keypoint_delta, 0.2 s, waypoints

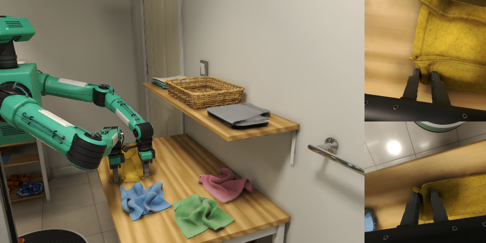R -312 663 1274, 1 100 0, -28 1 96, 20. L -181 663 1315, 0 100 -1, -29 1 96, 21. Base. Camera 679, -1 30 95, 100 2 0

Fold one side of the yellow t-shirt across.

R500503504497500504499500496 L499503504501500497498500505 B500500500
